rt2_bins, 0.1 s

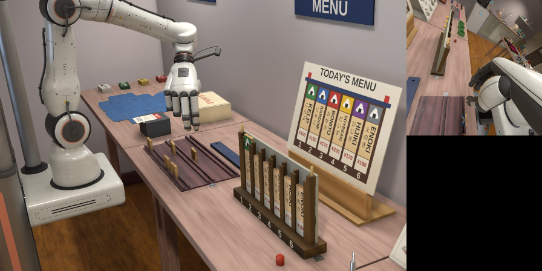R 443 -76 214, 0 0 -100, -46 -89 0, 28, tips 21 42 177, 34 91 178, 8 91 178, -14 57 94, -30 55 84. Base. Camera -73 -1465 732, 34 87 -36, 92 -39 -8

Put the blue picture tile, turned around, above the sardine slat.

0 125 133 123 129 128 113 202 128 128 128 128 128 128 128 128 128 128 128 128 128 128 128 128 128 128
